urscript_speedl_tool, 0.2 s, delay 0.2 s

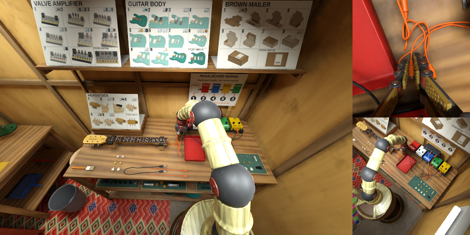R 44 878 618, 1 100 0, -96 0 29, 9. Base. Camera 900, 0 71 70, 100 0 0

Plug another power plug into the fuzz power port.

speedl(in_tool([-0.008, -0.003, -0.145, 0.01, 0.01, -0.04]), a=5)
rq_move(255)
set_base([0.000, 0.000, 0.00])
